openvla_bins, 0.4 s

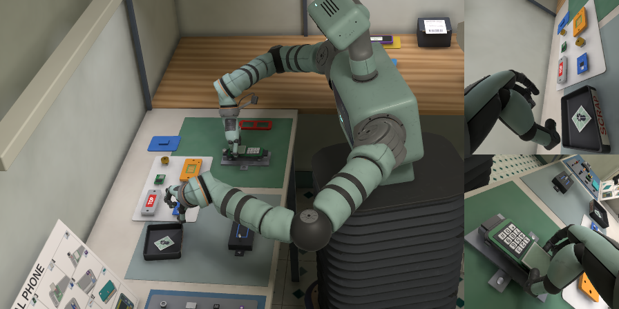R 19 -11 2123, 19 71 68, -13 70 -70, 21, tips 14 16 90, 14 62 92, 5 38 54. L -154 152 1776, -29 76 58, 50 64 -58, 31, tips 13 -10 91, 13 -69 91, 5 -37 62. Base. Camera 2096, -9 -80 -59

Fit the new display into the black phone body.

128 128 128 128 128 128 73 129 124 129 128 132 129 128 128 128 128 128 128 128 128 128 98 128 128 128 128 128 128 128 128 128 128 128 128
